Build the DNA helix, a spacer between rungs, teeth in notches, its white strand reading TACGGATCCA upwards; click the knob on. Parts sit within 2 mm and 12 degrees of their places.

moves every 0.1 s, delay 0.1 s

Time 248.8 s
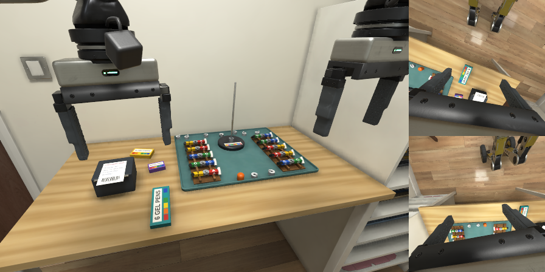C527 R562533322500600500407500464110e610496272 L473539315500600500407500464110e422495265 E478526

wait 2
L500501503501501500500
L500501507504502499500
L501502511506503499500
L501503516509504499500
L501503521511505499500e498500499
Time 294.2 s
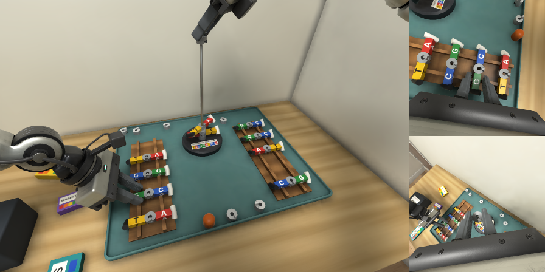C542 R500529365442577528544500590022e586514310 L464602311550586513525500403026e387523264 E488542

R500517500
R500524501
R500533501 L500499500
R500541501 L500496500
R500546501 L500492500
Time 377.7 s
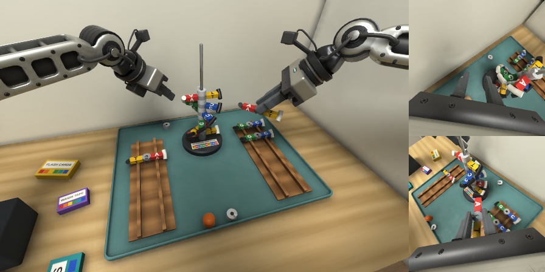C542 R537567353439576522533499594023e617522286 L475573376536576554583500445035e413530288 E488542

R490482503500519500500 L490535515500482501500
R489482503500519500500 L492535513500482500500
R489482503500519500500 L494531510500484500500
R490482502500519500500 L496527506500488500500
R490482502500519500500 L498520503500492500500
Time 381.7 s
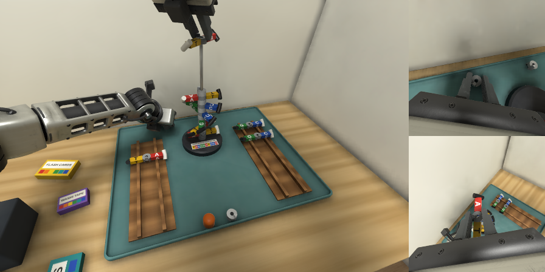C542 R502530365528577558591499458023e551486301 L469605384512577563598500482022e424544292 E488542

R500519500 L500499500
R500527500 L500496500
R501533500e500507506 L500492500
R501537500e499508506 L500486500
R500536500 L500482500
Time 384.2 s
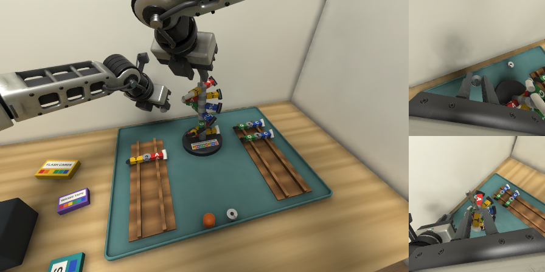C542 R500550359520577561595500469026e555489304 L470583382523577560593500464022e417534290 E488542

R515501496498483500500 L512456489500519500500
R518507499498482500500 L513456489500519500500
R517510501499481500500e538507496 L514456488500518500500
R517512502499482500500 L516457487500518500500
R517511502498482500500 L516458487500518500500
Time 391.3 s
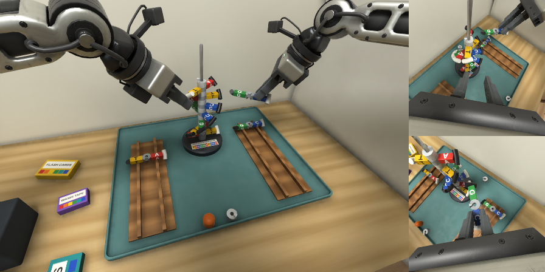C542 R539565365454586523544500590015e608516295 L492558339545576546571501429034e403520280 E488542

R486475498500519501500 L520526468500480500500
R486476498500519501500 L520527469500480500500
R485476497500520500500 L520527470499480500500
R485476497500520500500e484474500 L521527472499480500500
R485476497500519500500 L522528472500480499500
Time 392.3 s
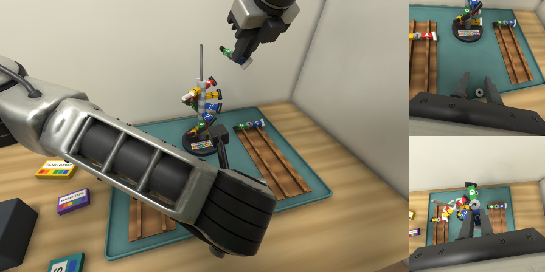C542 R523539362481586548593499537015e592493295 L514588307503576564600500494034e446530296 E488542

R482480496500520500500 L508520490500492500500
R481482495500519500500 L504514495
R481485494500516500500 L501507499
R483489495500513500500e471486497
R485494496500509500500
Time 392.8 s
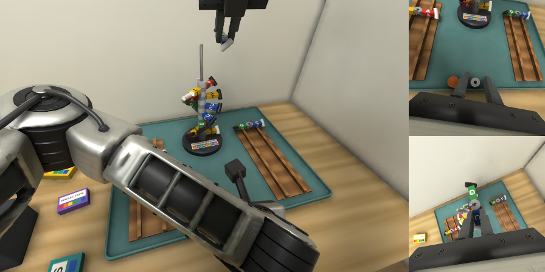C542 R513529359498585552600500503015e576483295 L518598302495576565600500507034e457538296 E488542

R488498497
R494500498500501500500
hold
R500500500
hold
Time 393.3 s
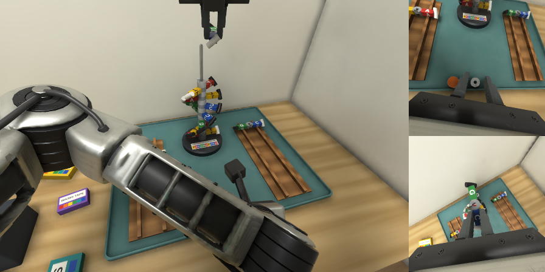C542 R508527358503585552600500495015e569480294 L518598302495576564600500507034e457538296 E488542

R499501500
R491501501499500500500
R483502502
R483503502
R489504501
R495504501
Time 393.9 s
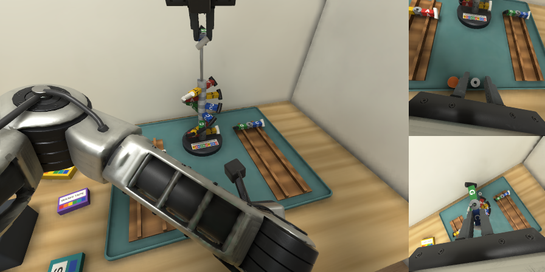C542 R502528358503586551600499495015e564481296 L518598302495576564600500507034e457538296 E488542

R499505501
R500507500
R501508500
R501510500
R500514500
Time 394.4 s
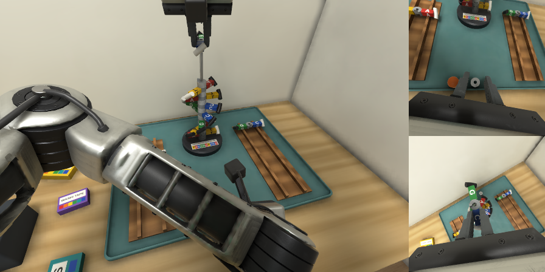C542 R501532359503586551600500495015e563481297 L518598302495576564600500507034e457538296 E488542

R500521500
R500526500
R500529500
R500528500
R500523500
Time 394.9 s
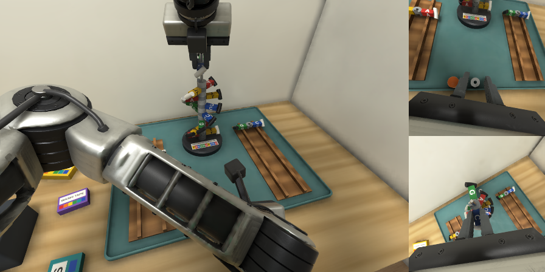C542 R501545359503586551600499495015e563484299 L518598302495576564600500507034e457538296 E488542

R500517500e498503502
R500512500e498501501
R500507500e500501501
R500505500e500501501
R500503500e500501501
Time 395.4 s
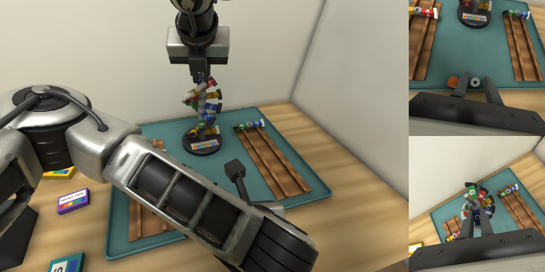C542 R501552359503586551600500495015e563486301 L518598302495576564600500507034e457538296 E488542

R500502500
hold
hold
R500501500499500500511
hold
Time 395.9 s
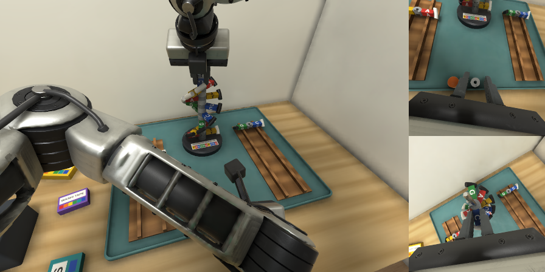C542 R501553359503586551600500495016e563486301 L518598302495576564600500507034e457538296 E488542

hold
hold
R500497498
R500492496
R500487492500499500500
R502483490500498500500
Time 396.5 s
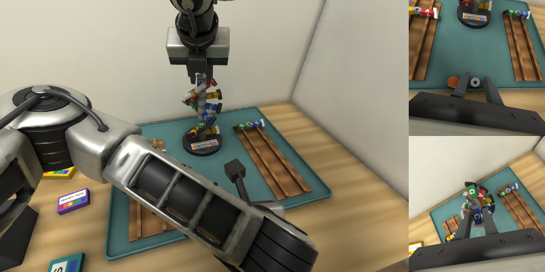C542 R501551358503586551600500495026e563486301 L518598302495576564600500507034e457538296 E488542

R507486492501496500508
R515494499501493500500
R525502508501489500500
R533510516502485500500
R535517522502483501500 L500500500500499500500
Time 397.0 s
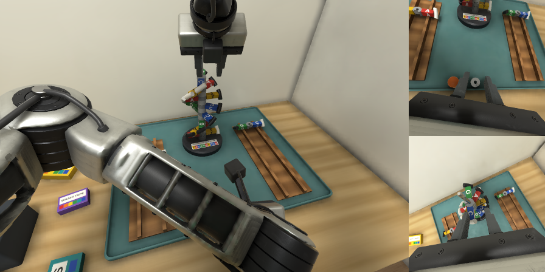C542 R507546356497585552600500506034e573485298 L518598302495576564600500507034e457538296 E488542

R534521526502482501500e544533504
R531524528503481501500
R528526530503481501500
R523528532503481501500
R517531533503481501500
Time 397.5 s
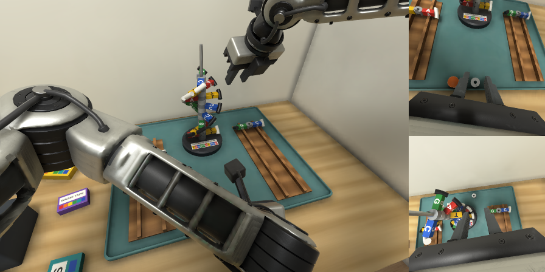C542 R525558370478583552592500539034e594501299 L518598302495576564600500508034e457538296 E488542

R508534533503481501500
R499535532502481501500
R489536530502481501500
R478536526503481502500
R469534520503481502500
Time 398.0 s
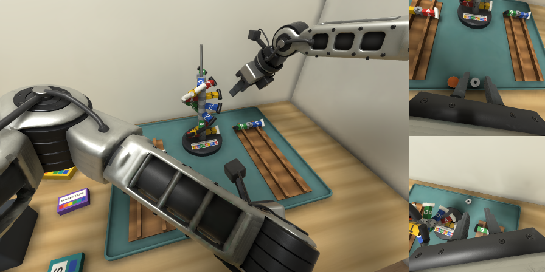C542 R528576388459580543573500568034e593519307 L518598302495576564600500508034e457538296 E488542

R464532515502481502500
R464529509502482502500
R468526503502485502500
R477520499501490501500
R487515498
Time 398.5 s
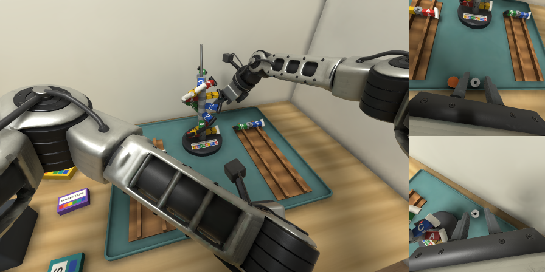C542 R511593395444577530547500588034e576537316 L518598302495576564600500508034e457538296 E488542

R494509499501498500500
hold
R500500500500500500500
hold
hold
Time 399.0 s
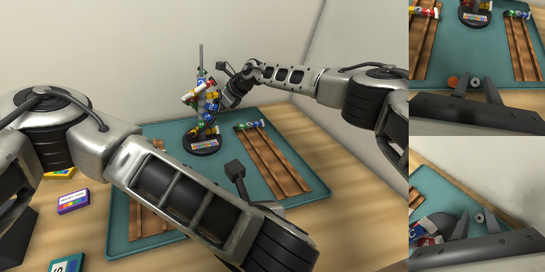C542 R507598394442577528543500590034e572541317 L518598302495576564600500508034e457538296 E488542

hold
R500507501
R500514501
R500516500
R500512500
R500509500
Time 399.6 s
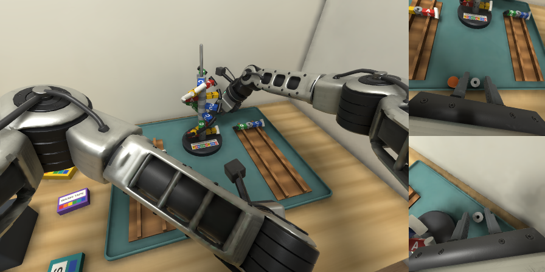C542 R507604394442577528543500590034e571544317 L518598302495576564600500508034e457538296 E488542

R500506500
hold
hold
R500500500500500500466
hold
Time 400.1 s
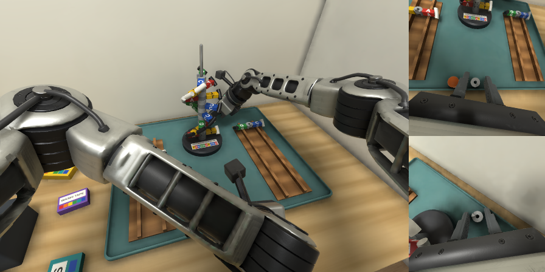C542 R507605395442577528543500590033e570545317 L518598302495576564600500508034e457538296 E488542

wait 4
R500499500
R500494500
R500487501
R502477503500501500500
R505468505
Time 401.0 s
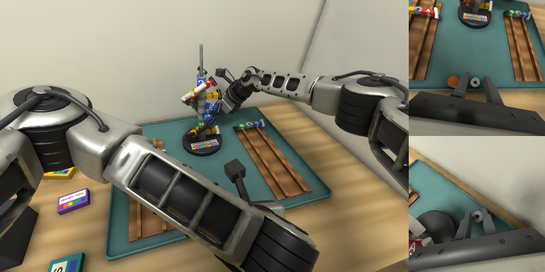C542 R507602395442577528543500590023e571544317 L518598302495576564600500508034e457538296 E488542

R507458504500502500500
R506451502500503500500
R504447497500503500500e512466496
R503447493500503500500
R501448489500503500500
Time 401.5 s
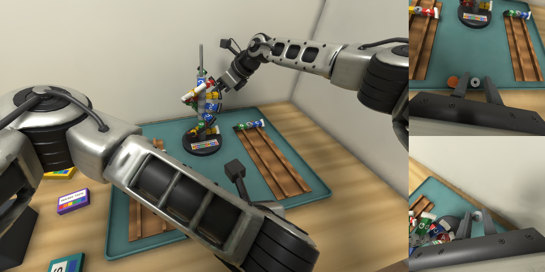C542 R510579396443576531547500588023e576530316 L518598302495576564600500508034e457538296 E488542

R499449487499503500500
R496450484499503500500
R495451481500503500500
R493453479500503500500
R491454477500503500500
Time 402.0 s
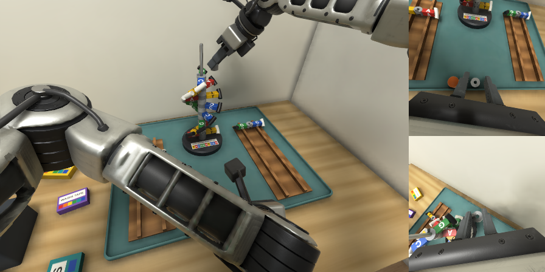C542 R509551388445577534552500585023e582514311 L518597302495576564600500508034e457538296 E488542

R489456475500503500500
R487459473500502500500
R484468474500502500500
R483478478500502500500e496480492
R486488484
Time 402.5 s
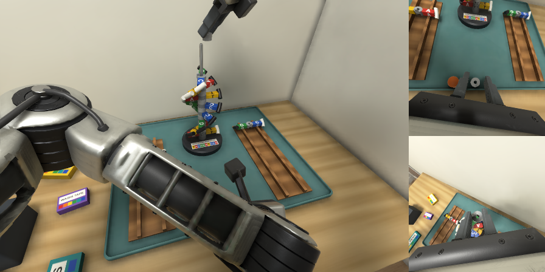C542 R502529374447577537557500582023e583501306 L518597302495576564600500508034e457538296 E488542

R489496490
R494501496
hold
hold
R504500494
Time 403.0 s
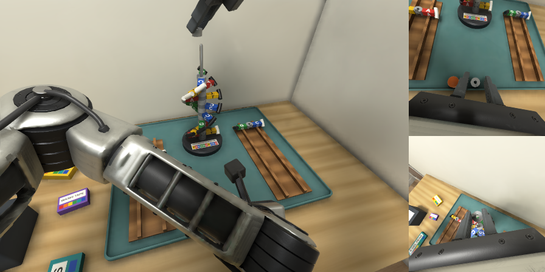C542 R498526369448577537557500582023e582498304 L518598302495576564600500508034e457538296 E488542

R506501488
R506502487
R504504491
R502505496
R501506499
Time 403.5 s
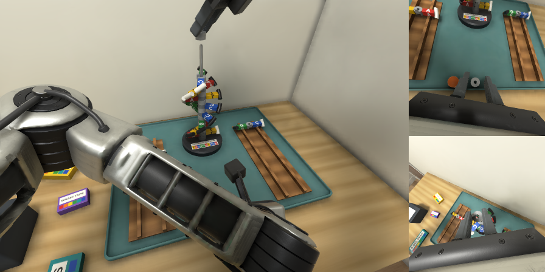C542 R500527365447576537558500582023e586498302 L518598302495576564600500508034e457538296 E488542

R500507501
R500509501
R500513500
R500518500
R500525500
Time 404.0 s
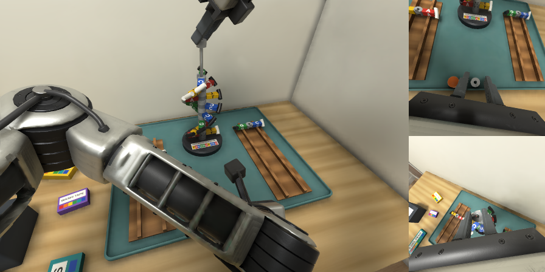C542 R500532365447577537557500582023e587499303 L518598302495576564600500508034e457538296 E488542

R500530500
R500527500
R500520500
R500514500
R500509500
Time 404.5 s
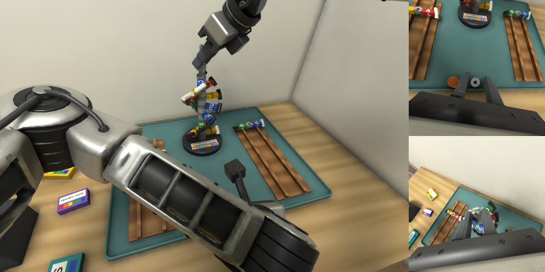C542 R500545365447577537557500582023e589504304 L518598302495576564600500508034e457538296 E488542

R500506500
R500504500
R500503500
hold
hold
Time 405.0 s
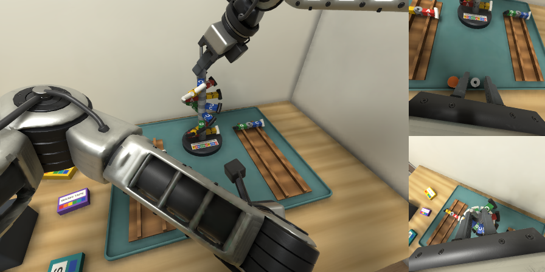C542 R500548365447577537557500582023e589505305 L518598302495576564600500508034e457538296 E488542

hold
R500500500500500500511
hold
hold
hold
R503498498
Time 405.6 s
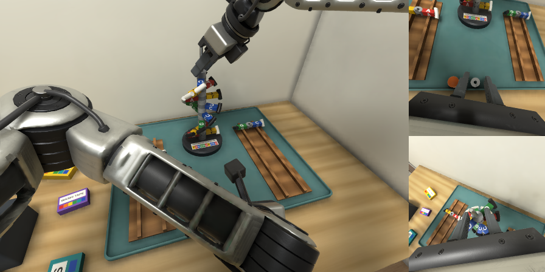C542 R500548365447577537557500582034e589505305 L518598302495576564600500508034e457538296 E488542

R507495495
R512492493500499500500
R516492491500498500500e515498490
R521499493500495500500
R525510499500492500500
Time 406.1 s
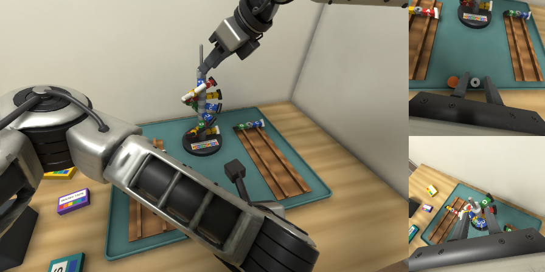C542 R507546361446576535554499584034e596506301 L518598302495576564600500508034e457538296 E488542

R529522506499489500500
R531531512499487500500
R531537515500485500500
R530539517500485500500
R529540518500485500500
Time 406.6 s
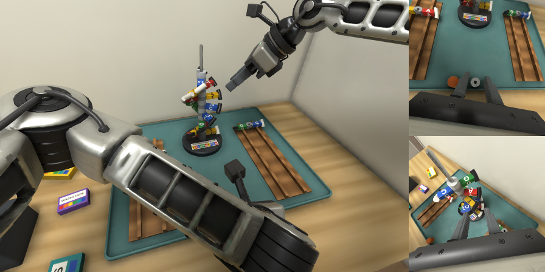C542 R522560366440577522535500594034e603517300 L518598302495576564600500508034e457538296 E488542

R527541518501484500500
R526541517501484500500
R525542516501485500500
R521540514500486500500
R516536512500488499500
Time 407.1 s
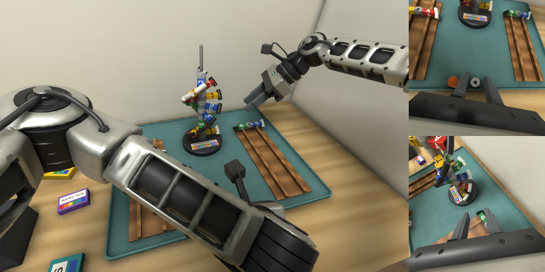C542 R536583375435576504507501600034e599531305 L518598302495576564600500508034e457538296 E488542

R511527509501492499500
R506518505501496500500
R503510502
hold
hold
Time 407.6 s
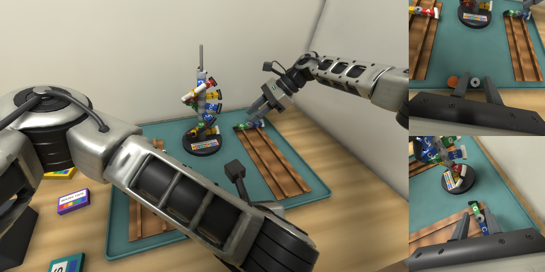C542 R541594378435576498497500600034e591539310 L518598302495576564600500508034e457538296 E488542

hold
hold
R500508501
R501515501500501499500
R500517501
R500513501500501500500
